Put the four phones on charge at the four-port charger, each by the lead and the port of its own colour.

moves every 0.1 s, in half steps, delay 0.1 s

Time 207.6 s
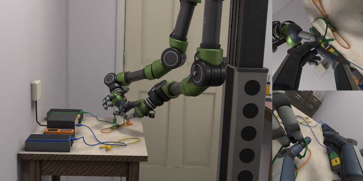C509 R473605727479520404428431501028t500475645i512521647m488521646e545546750 L486608727427532560477571434000t500505646i512493648m488495648e565548632

R508492531t500502500 L491466491t500495498m500506497
R499502533 L489464491
R490510534 L485464489
R488516534 L483464490
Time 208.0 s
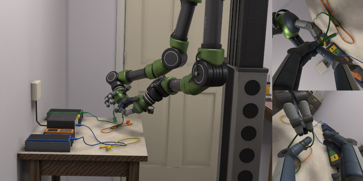C509 R475604732479520404427431502026t500477645i512521647m488521646e545546751 L485603726427532560477571434000t500505646i512493648m488495648e566548630

R487516537 L482462489
R490514534 L483464490
R493510525 L489474491
hold
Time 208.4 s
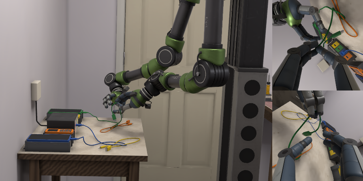C509 R472607739479519404427431502026t500478645i512521647m488521646e539545756 L481597724427532560477571434000t500505646i512493648m488495648e567548629

hold
R502498499
hold
hold
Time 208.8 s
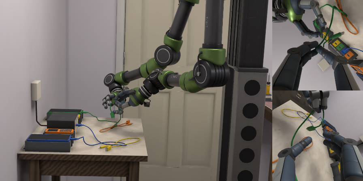C509 R472608740479520404427431502026t500478645i512521647m488521646e537544757 L481596724427532560477571434000t500505646i512493648m488495648e567548628

L502498499
hold
hold
R504500502495508496500t500504499i500497499m500497499
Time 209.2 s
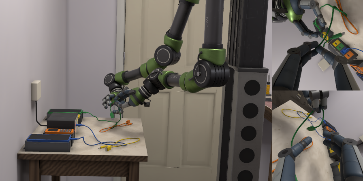C509 R472608740479520404427431502026t500478645i512521647m488521646e537544757 L481595724427532560477571434000t500505646i512493648m488495648e567548628

R506500508488516494500t500501500i500499500m500499500
R511500515479528488500t500503499i500498499m500498499
R513500521473538483500t500499500i500500501m500500501 L503498500500502500500
R517502523467544479500 L501498504502508499500
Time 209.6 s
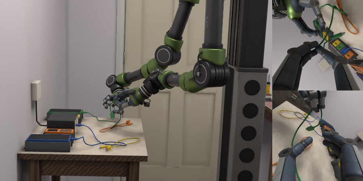C509 R472608742472515405426434511023t500480645i512519646m488519646e538544758 L480595724427532560477571434000t500505646i512493648m488495648e567548628

R518502524465548479500 L497498512502516499500
R518502524462548478500 L492496523502526496500
R518500524462546478500 L486496532505536494500
R519502523461546477500 L486494538507542492500
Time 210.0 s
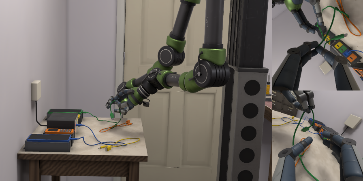C509 R474608746448502414426449544023t500479645i512520647m488520647e543545759 L480595726432532566472572436000t500505646i512493648m488495648e567548629

R518502521462544478500 L485494541507544492500
R520500520460544479500 L483492542505546494500
R520500520460544479500 L483492542505546494500
R520500520459544478500 L483494542505546494500
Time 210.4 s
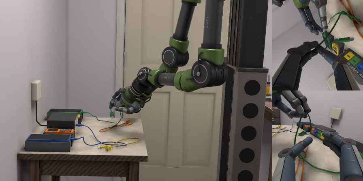C509 R476608751427492432436472571023t500479645i512520647m488520647e548546758 L478595734452532582461576447000t500505646i512493648m488495648e566548632

R520500520457544479500 L483492542505546494500
R520500520457544482500 L482494543505546494500
R519500519457544482500 L482494543505546494500
R519500519457542482500 L482494543507546492500
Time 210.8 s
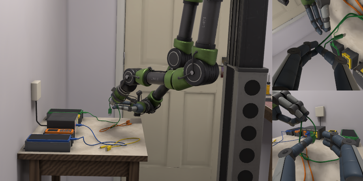C509 R479608755411488456455499589023t500479645i512520647m488520647e554547753 L475594742477531592452579462000t500505646i512493648m488495648e558548639

R519500519455542483500 L485494543507546492500
R521500519454542484500 L485494543505546494500
R521500519455540486500 L485494543505546494500
R519500519467530489500 L486494538504538495500
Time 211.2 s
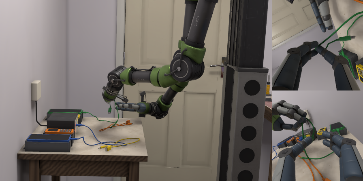C509 R482609759402490482480527594023t500479645i512520647m488520647e560548745 L472593749504528596447582478000t500505646i512493648m488495648e546545648

R517498517481518494500 L490494530505530496500
R511498512 L495496516503520498500
L500496507502510499500
hold
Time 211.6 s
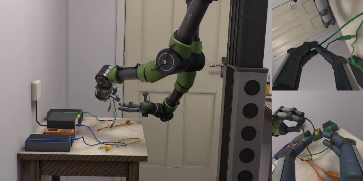C509 R484609763400494497494542591023t500479645i512520647m488520647e564548739 L470593755523525594447584491000t500505646i512493648m488495648e534540655

L503498498
hold
hold
hold
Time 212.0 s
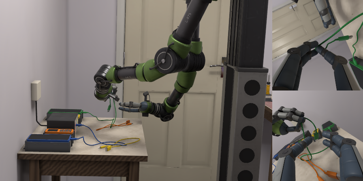C509 R484609763400494497495542591023t500479645i512520647m488520647e564548739 L470592755525525594447584492000t500505646i512493648m488495648e533540656

hold
hold
hold
R499496496500500503500t500501501 L506494498
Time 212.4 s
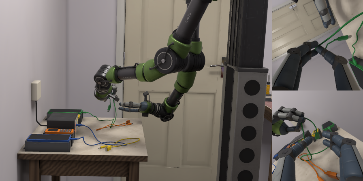C509 R484609763400494497495542591023t500479645i512520647m488520647e563548739 L470593755525525594447584492000t500505646i512493648m488495648e533540656

R499492491500500507500 L511488495
R495488486501500512500 L516480491
R491484481501498514500 L521474487
R490482480500498517500 L523470488
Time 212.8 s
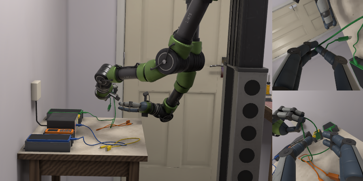C509 R484608762401490497493542591023t500480646i512520647m488520647e563548740 L472591755525525594447584492000t500505646i512493648m488495648e535541655

R489482478500498517500 L523470488
R491484481501498514500 L520474490
R492486486501498512500 L516478491
L511486495
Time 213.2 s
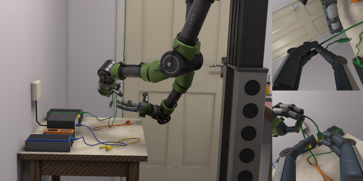C509 R482605759402481496488541591023t500480646i512520647m488520647e561548743 L475586753525525594447584491000t500505646i512493648m488495648e539543652

hold
hold
hold
hold
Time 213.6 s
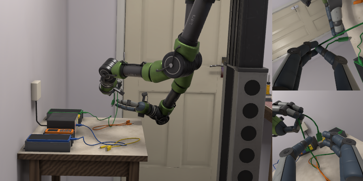C509 R481604758403478495487540591023t500480646i512520647m488520647e561548744 L476585753525525594447584492000t500505646i512493648m488495648e540543651

hold
hold
hold
R493500500509502506500
